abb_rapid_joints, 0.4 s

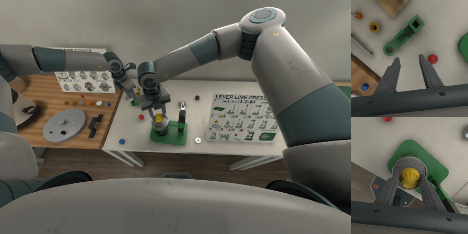R joints 97 0 -107 107 -88 72 80, 450 106 181, 0 -2 -100, 43 -90 1, 47. L joints 95 47 -116 101 -92 63 18, 617 298 127, 6 -4 -100, -58 -81 0, 45. Torso joints 771. Base. Camera 126 6 702, 53 2 -85, 4 -100 0
T_ROB_R: MoveAbsJ [96.8,0.2,-107.3,106.5,-88.0,72.3,79.7], vmax, fine, tool0;
T_ROB_R: g_MoveTo 46.9;
T_ROB_L: MoveAbsJ [94.9,47.2,-116.1,100.6,-92.3,63.3,17.9], vmax, fine, tool0;
T_ROB_L: g_MoveTo 44.8;
Set_torso [771.0];
Set_base [0.0,0.0,0.0];

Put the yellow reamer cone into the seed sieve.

T_ROB_R: MoveAbsJ [95.9,0.2,-107.7,106.4,-89.1,71.9,79.8], vmax, fine, tool0;
T_ROB_R: g_MoveTo 36.8;
T_ROB_L: MoveAbsJ [94.7,47.2,-116.1,100.5,-92.5,63.1,17.9], vmax, fine, tool0;
Set_torso [773.4];
